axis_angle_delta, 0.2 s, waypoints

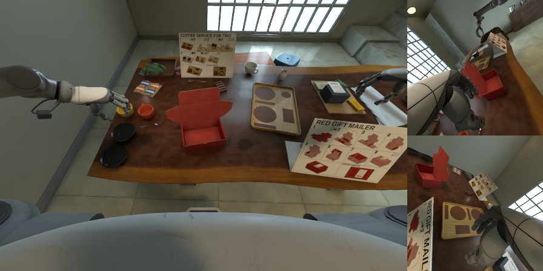R 580 -681 334, 0 -1 -100, 77 64 -1, 50, tips 13 18 134, 25 84 136, 6 84 136, -12 84 132. L 492 329 324, 7 -16 -99, -42 89 -17, 49, tips 13 -18 134, 25 -83 136, 7 -83 135, -12 -84 131. Base. Head 0 57. Camera 124 0 757, 54 0 -84, 0 -100 0

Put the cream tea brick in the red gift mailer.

right position: 0.1 0.1 0.0; rotation: 0.92 0.36 0.16 0.1; gripper: 5.0; thumb: 0.0 -0.1 0.0; index: 0.0 0.0 0.0; ring: 0.0 0.1 0.0
left position: 0.1 0.0 0.0; thumb: 0.0 0.0 0.0; index: 0.0 0.0 0.0; ring: 0.0 0.0 0.0
base: -0.7 -3.0 1.5
head: 0.1 -0.1
